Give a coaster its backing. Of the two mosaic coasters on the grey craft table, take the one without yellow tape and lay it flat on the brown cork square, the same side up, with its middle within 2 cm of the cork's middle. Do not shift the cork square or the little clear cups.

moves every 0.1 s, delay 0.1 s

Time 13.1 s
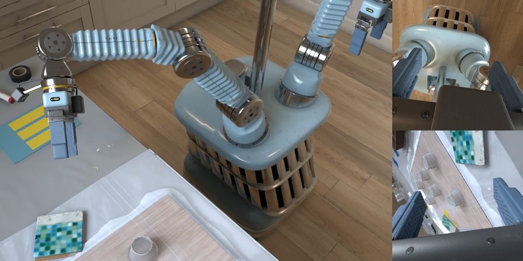C546 R430666389511568428490573568092e495649460 L609653473500600500427500432094e614635542

done
